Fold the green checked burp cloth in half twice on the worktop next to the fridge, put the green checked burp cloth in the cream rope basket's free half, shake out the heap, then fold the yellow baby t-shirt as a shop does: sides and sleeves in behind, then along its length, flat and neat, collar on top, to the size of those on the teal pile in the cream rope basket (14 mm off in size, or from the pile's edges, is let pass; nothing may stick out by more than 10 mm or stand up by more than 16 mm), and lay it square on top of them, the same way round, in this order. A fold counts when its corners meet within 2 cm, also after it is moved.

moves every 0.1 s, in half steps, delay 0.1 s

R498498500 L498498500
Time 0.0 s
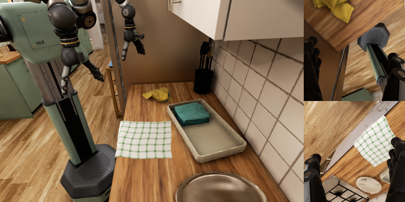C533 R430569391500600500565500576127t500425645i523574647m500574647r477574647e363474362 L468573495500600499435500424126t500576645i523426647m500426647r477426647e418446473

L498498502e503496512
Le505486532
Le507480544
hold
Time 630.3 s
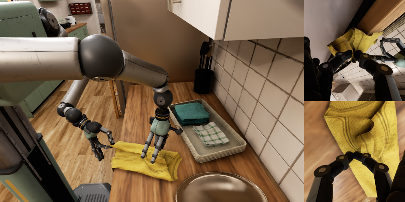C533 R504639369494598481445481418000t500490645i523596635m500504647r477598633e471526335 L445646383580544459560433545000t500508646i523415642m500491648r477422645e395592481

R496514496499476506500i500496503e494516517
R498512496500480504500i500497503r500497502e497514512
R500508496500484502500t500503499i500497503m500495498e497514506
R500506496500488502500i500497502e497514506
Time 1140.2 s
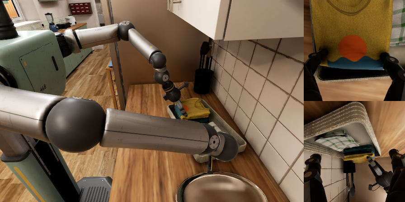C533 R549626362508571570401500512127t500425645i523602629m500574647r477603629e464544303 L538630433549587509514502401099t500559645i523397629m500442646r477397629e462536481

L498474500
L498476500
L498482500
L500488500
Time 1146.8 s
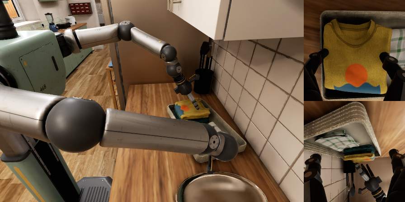C533 R549626362508571570401500512127t500425645i523602629m500574647r477603629e464544303 L554623439549587509520499402098t500559645i523398629m500443647r477400631e464536478

L519498506t500498500m500501500r500498498
L519498508
L519498508502500500500i500502502r500499499
L517498506i500500499m500501500r500497497
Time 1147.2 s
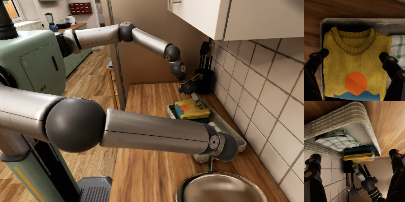C533 R549627362508571570401500512127t500425645i523602629m500574647r477603629e464544303 L558623441549587509520499402097t500558645i523398629m500443647r477400632e465537475

L515498504i500501501r500497498
L510498503r500498498
L504498502m500501500
L500502502i500497498r500498498
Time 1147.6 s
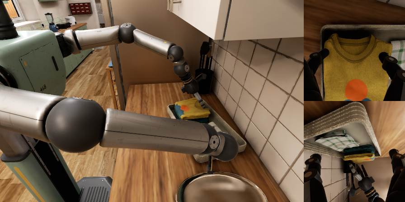C533 R549627362508571570401500512127t500425645i523602629m500574647r477603629e464544303 L562623442549587510520500402096t500557645i523400632m500444647r477400631e466538471

L498504502500500498500i500498498m500501500r500499499
L496508500t500499500i500499499m500501500r500501500
L496514500i500501501r500502502
L496516500498500500500i500499499r500498499
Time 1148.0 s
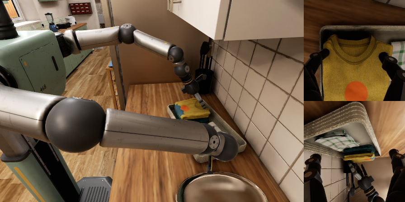C533 R549626362508571570401500512127t500425645i523602629m500574647r477603629e464544303 L563625442550586509519500402095t500557645i523398630m500445647r477399630e466539471

L496516502
L496514502
L496512500
L498506500
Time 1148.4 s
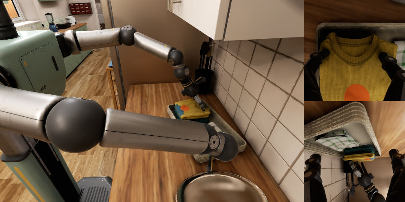C533 R549626362508571570401500512127t500425645i523602629m500574647r477603629e464544303 L562629442549587509520499402094t500557645i523398629m500445647r477398630e466541471

L498502500
L496500500
hold
hold
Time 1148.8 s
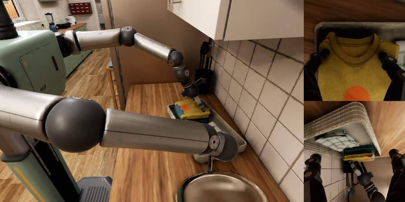C533 R549626362508571570401500512127t500425645i523602629m500574647r477603629e464544303 L563630442549587509519499402094t500557645i523397629m500445647r477399630e466542471

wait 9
L496496500t500504500m500496500
L496492500t500508500m500492500
L498488500t500511500m500489500
L498484500t500512500m500489500
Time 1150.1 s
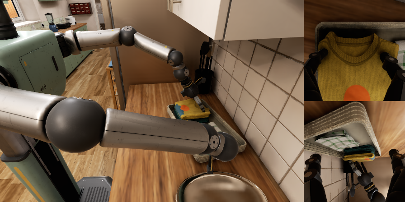C533 R549626362508571570401500512127t500425645i523602629m500574647r477603629e464544303 L562629442549587509519499402103t500561645i523397629m500440647r477399630e466541471

L498478500t500509500m500489499
L496474500t500508500m500491500
L496472500t500506500m500495500
L496470500
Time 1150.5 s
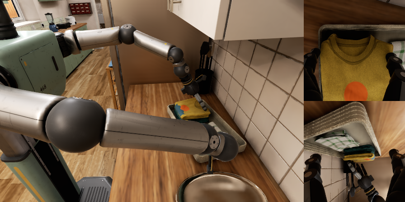C533 R549626362508571570401500512127t500425645i523602629m500574647r477603629e464544303 L562625442549586509519499402126t500573645i523397629m500426646r477399630e466539472

L498470500
L498470500
L496472498
L494472499
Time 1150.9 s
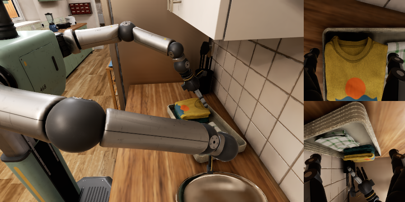C533 R549626362508571570401500512127t500425645i523602629m500574647r477603629e464544303 L562619442549586509519499402126t500576645i523397629m500426647r477399630e465536472

L496472498
L496476498502500500500
L496480498
L496484500
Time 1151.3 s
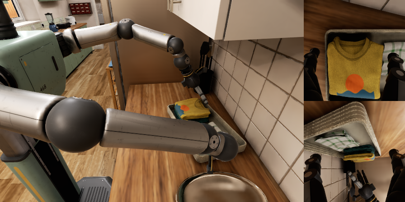C533 R549626362508571570401500512127t500425645i523602629m500574647r477603629e464544303 L562614441549586509519499402126t500576645i523397629m500426647r477399630e465533473

L496488500
L496492500
hold
hold
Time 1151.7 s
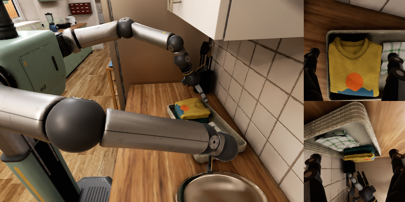C533 R549626362508571570401500512127t500425645i523602629m500574647r477603629e464544303 L562612441549586509519500402126t500576645i523397629m500426647r477399630e465531473

L496498500
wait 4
L496498502
hold
hold
hold
L497502494504500500500t500499500m500502501
